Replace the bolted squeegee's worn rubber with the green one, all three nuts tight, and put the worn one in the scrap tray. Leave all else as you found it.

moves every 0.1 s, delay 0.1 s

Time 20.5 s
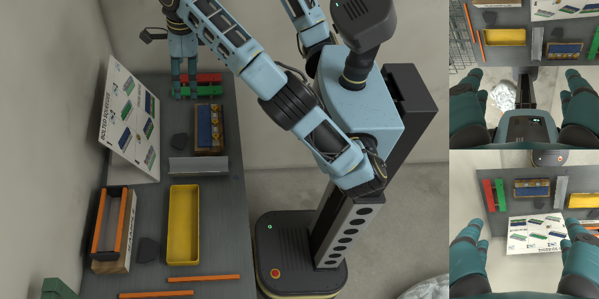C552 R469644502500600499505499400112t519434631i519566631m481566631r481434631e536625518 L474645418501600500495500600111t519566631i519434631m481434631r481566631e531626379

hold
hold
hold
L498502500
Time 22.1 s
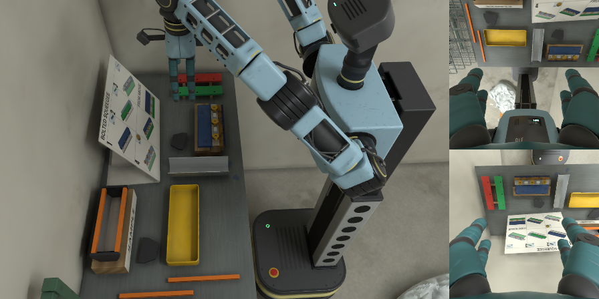C552 R470650501500600499505499400097t519444631i519557632m481557632r481443632e538627523 L474644417500600500494500600111t519566631i519434631m481434631r481566631e530626380

R510574500500499502500t500511500i500489500m500489500r500511500e513527538
R511578499499499502500t500511500i500489500m500489500r500511500e510529535
R511577498499499502500t500512500i500488500m500488500r500512500e509529530
R511573497499500502500t500512500i500489500m500489500r500511500e507527525
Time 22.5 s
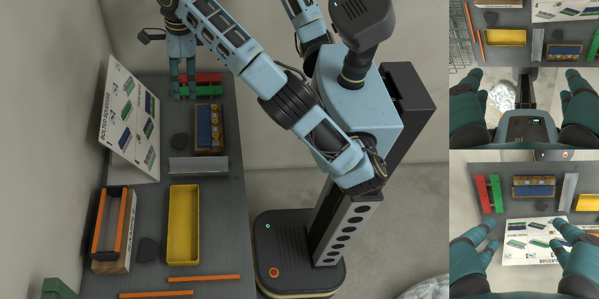C552 R472674502497600500506500400071t519457631i519545631m481545631r481455631e542636535 L474645418500600500494500600111t519566631i519434631m481434631r481566631e530626380

R510561497499500502500t500512500i500489500m500489500r500511500e504523518
R508546498t500511500i500489500m500489500r500511500e503518513
R506527498t500505500i500489500m500489500r500511500
Rt500504500i500495500m500495500r500505500
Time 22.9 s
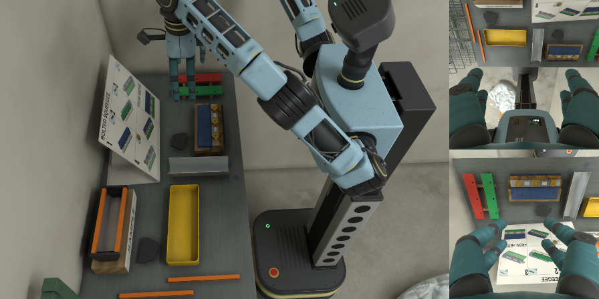C552 R475694501495600499505499400044t519472631i519532631m481532631r481468631e544642541 L474644418500600500494500600111t519566631i519434631m481434631r481566631e530626380

Ri500498499m500498499r500502499
R501500499t500508499i500491498m500491498r500509498
Rt500501500i500498500m500498500r500502500
Rt500499500
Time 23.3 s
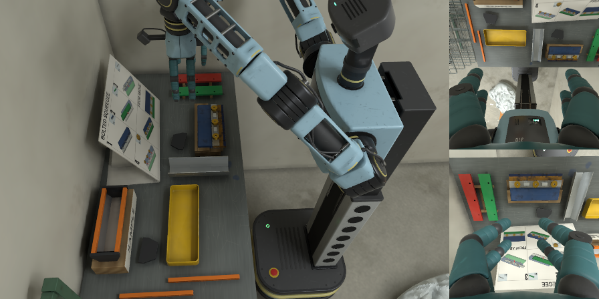C552 R475696501495600499505499400032t519477631i519525631m481525631r481475630e544643541 L474644418500600500494500600111t519566631i519434631m481434631r481566631e530626380

hold
hold
R502499499t500499500
R502498498
hold
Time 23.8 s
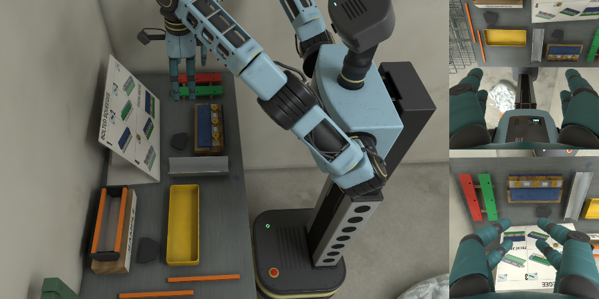C552 R475695501495600499505499400036t519474631i519526631m481526631r481474631e544643541 L474644418500600500494500600111t519566631i519434631m481434631r481566631e530626380

hold
R502499499
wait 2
R502500501
R502502510501502501500
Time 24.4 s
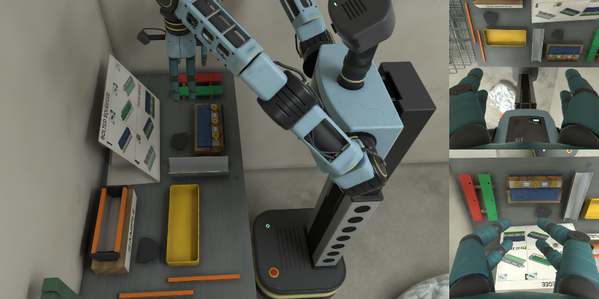C552 R475695501495600499505499400036t519474631i519526631m481526631r481474631e544643541 L474644418500600500494500600111t519566631i519434631m481434631r481566631e530626380

R504506526503506502500
R507513546504510502500e520514516
R513522562504514502500e528523522
R519535570503516502500e534533525
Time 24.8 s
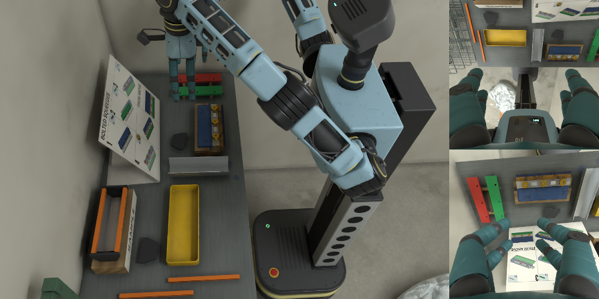C552 R477699514493600502496502400036t519474631i519526631m481526631r481474631e550647546 L474644418500600500494500600111t519566631i519434631m481434631r481566631e530626380

R524550565502516500500e534548526
R525564549501513499500e528561522
R522574524500507498500e518569515
R515579495499501498500e505573506
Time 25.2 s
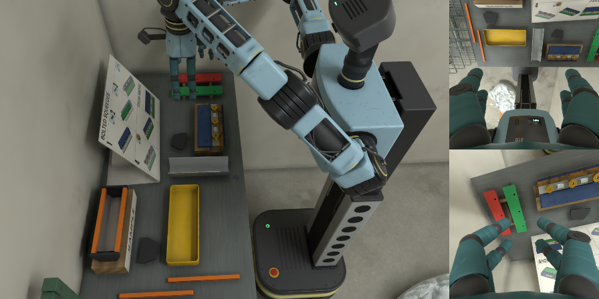C552 R484718532494600503481502402036t519474631i519526631m481526631r481474631e560666554 L474644418500600500494500600111t519566631i519434631m481434631r481566631e530626380

R507576467498494498500e492572497
R500566446498488500500e482570489
R493551433499484502500e474561484
R489535430499483504500e471549481
